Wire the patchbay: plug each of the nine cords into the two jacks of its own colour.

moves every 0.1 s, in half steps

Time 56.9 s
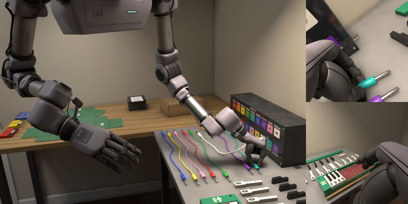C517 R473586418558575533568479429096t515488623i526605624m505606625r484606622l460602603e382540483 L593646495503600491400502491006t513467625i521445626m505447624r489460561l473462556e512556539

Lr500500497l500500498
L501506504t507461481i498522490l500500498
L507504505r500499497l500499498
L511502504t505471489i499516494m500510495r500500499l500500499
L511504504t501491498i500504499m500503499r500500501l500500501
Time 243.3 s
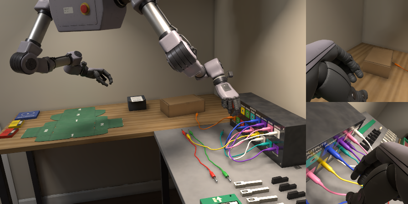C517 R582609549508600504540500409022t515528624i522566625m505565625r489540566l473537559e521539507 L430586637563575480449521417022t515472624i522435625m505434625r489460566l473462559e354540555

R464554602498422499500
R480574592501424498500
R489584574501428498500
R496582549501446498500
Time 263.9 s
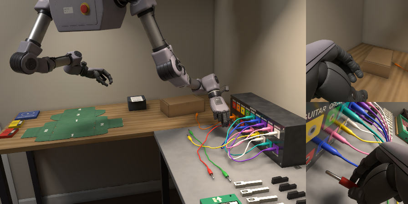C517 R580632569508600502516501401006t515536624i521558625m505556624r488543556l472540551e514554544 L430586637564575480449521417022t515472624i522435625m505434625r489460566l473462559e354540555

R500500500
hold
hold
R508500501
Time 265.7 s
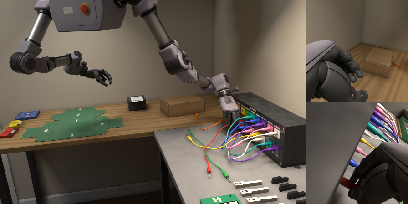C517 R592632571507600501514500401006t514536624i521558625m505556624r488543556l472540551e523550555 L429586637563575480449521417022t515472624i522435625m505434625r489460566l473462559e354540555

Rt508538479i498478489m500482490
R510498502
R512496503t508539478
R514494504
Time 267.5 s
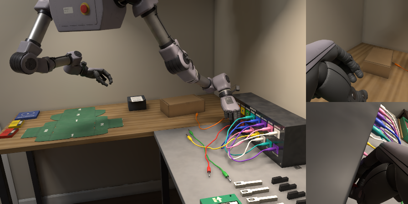C517 R594632571507600502514500401007t514535624i521558625m505556624r488543556l472540551e524549557 L430586637563575480449521417022t515472624i522435625m505434625r489460566l473462559e354540555

hold
R501500503i500501500
Rt500500499m500501500
Rt500498500i500503500m500503500
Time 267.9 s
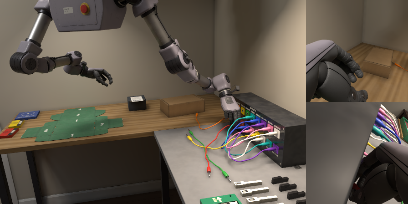C517 R594632572508600502514500401011t514533624i522560625m505558624r488543556l472540551e524549557 L430586637563575480449521417022t515472624i522435625m505434625r489460566l473462559e354540555

Rt500495500i500505500m500506500r500499503l500499502
R500500500t501496500m500507500r500497506l500499504
Ri500502500m500503501r500497506l500499504
R496500498500502500500m500501501r500498506l500499505
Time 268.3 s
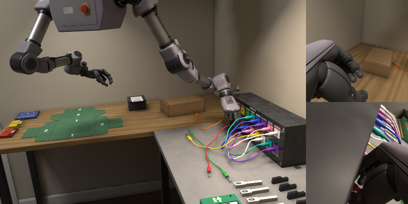C517 R594632572508600502514501401020t515529624i522565625m505564625r489540562l473539555e524549557 L430586637564575480449521417022t515472624i522435625m505434625r489460566l473462559e354540555

R486502496501510498500t500500501r500500505l500499504
R474504495499516497500l500499504
R478504495500512500500r500500502
Rt500502500i500498500m500498500
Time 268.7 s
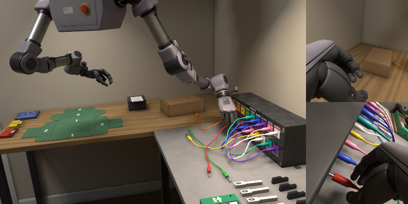C517 R590633571508600501506501400020t515529625i522565625m505564625r489540566l473538559e522550556 L429586637563575480449521417022t515472624i522435625m505434625r489460566l473462559e354540555

R501498498t500505500i500495500m500495500
Rt500506500i500495500
Rt500505500i499495500m500495500
Rt500505500i499494500m500495500
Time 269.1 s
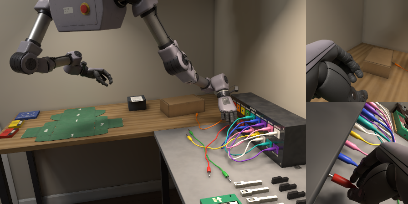C517 R590633571508600501506501400009t515535625i522559625m505559625r489540566l473538559e522550555 L430586637563575480449521417022t515472624i522435625m505434625r489460566l473462559e354540555

Rt500505500i499494500m500495500
Rt500506500i499494500m500495500
Rt500501499i500499499m500494499
Rm500494499
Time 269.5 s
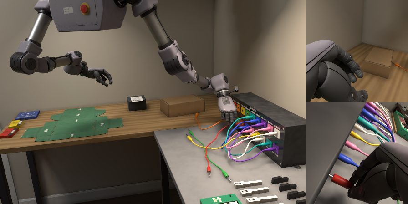C517 R590632571508600501506501400004t515536625i521556626m505554626r489540566l473538559e522550555 L430586637564575480449521417022t515472624i522435625m505434625r489460566l473462559e354540555

Rm500493499
Rm500494499
Rt501509497i500497499m500496497
Rt503522492i499491497m500491494r500500497l500500498
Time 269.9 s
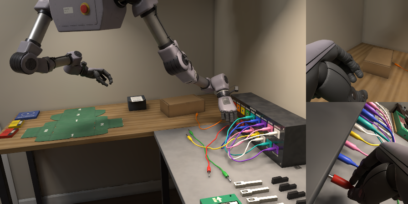C517 R590632571508600501506501400003t514535624i521555625m505552626r489540566l473538559e522550555 L430586637564575480449521417022t515472624i522435625m505434625r489460566l473462559e354540555

Rt505534485i499485494m500485490
Rt506539480i499482492m500481488r500500497l500500497
Rt506538479r500500497
Rt506539479i499482491m500480488r500500497l500500498
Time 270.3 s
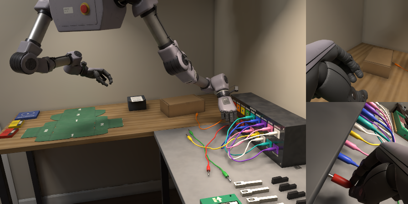C517 R590632571508600501506501400000t514538624i521554625m505552626r489540562l473538556e522550555 L430586637564575480449521417022t515472624i522435625m505434625r489460566l473462559e354540555

Rt507539478i498481491r500500497l500500498
Rt507540477i498480490m500479487r500500497l500500498
R502500501t507541476m500478486l500501498
R510498502i498479490r500501497l500501498
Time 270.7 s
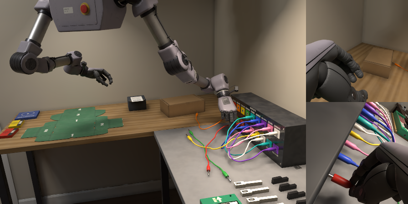C517 R590632571508600501506501400000t514538624i521554625m505552626r489540559l473538554e522550555 L430586637564575480449521417022t515472624i522435625m505434625r489460566l473462559e354540555

R520494504t507542475l500501498
R522492505l500501498
R524490506r500502499
R524490506i498478489m500477486l500501499
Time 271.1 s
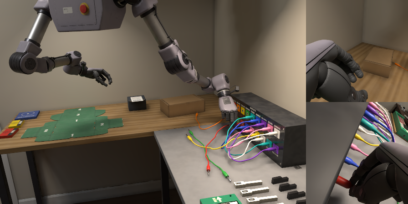C517 R591632571507600501506500400000t514539624i521554625m505552626r488542556l472540551e524549557 L429586637563575480449521417022t515472624i522435625m505434625r489460566l473462559e354540555

R525488509
R526488509
R526490509
R529490508
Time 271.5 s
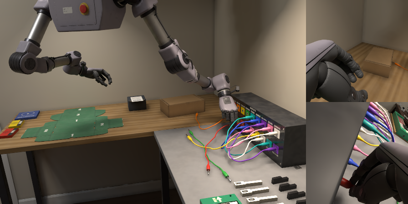C517 R591632571506600500506500400000t514539624i521554625m505552626r488543556l472540551e524549558 L429586637563575480449521417022t515472624i522435625m505434625r489460566l473462559e354540555

R531488509
hold
hold
R532488507
R532490507
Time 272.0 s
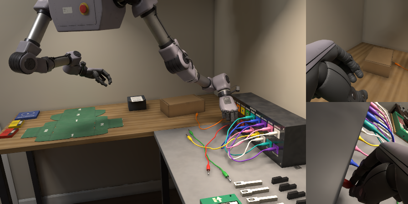C517 R591632571506600500506500400000t513538624i521554625m505552626r488543556l472540551e525549558 L428586637563575480449521416022t515472624i522435625m505434625r489460566l473462559e354540555

R532488507
R532486507
R533484510
hold
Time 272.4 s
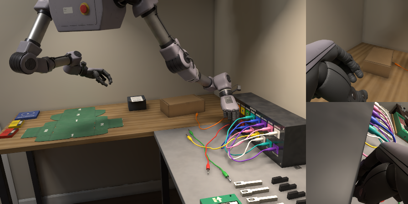C517 R593632571507600501506500400000t514539624i521554625m505552626r488543556l472540551e525548558 L429586637563575480449521416022t515472624i522435625m505434625r489460566l473462559e354540555

R518490510
R519490511
R519492511
R520492509
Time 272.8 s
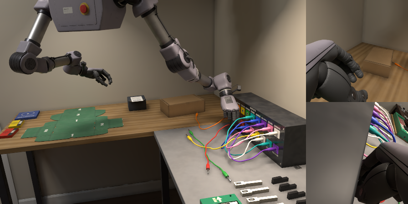C517 R593632571507600500506500400000t514539624i521554625m505552626r488543556l472540551e525548559 L429586637563575480449521417022t515472624i522435625m505434625r489460566l473462559e354540555

hold
hold
R521494507
R524496506
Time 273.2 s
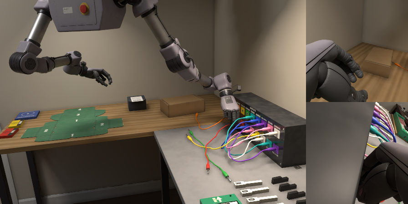C517 R593632571507600501506500400000t514539624i521554625m505552626r488543556l472540551e526548559 L429586637563575480449521416022t515472624i522435625m505434625r489460566l473462559e354540555

R525494507
R526492509
hold
R526492509
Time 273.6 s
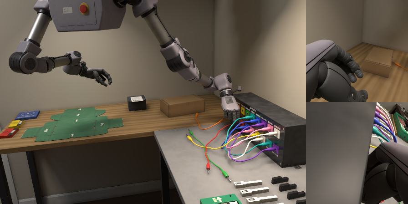C517 R593632571506600500506500400000t513539624i521554625m505552626r488543556l472540551e526547560 L429586637563575480449521416022t515472624i522435625m505434625r489460566l473462559e354540555

hold
hold
R513494506t507539478i498480490m500480487
R502498501t504523490i499491495m500491493r500499504l500499503
